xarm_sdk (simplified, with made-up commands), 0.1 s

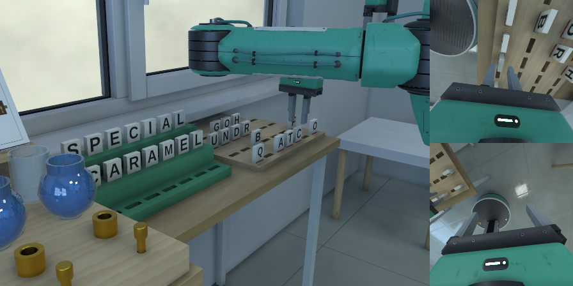R 467 -237 265, 0 0 -100, 0 -100 0, 110. L 490 79 52, 1 0 -100, 97 23 1, 28. Base. Camera -266 1002 369, 73 -60 -32, -63 -78 2
right.set_servo_cartesian([467.5, -237.4, 265.3, -180.0, 0.1, 0.0])
right.set_gripper_position(850)
left.set_servo_cartesian([489.9, 79.0, 52.3, 179.7, 0.1, 103.3])
left.set_gripper_position(214)
base.move(0.0, 0.0, 0.0)

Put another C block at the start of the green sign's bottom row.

right.set_servo_cartesian([467.6, -237.6, 265.3, -180.0, 0.1, 0.0])
left.set_servo_cartesian([489.7, 79.5, 39.6, 179.7, 0.1, 103.3])
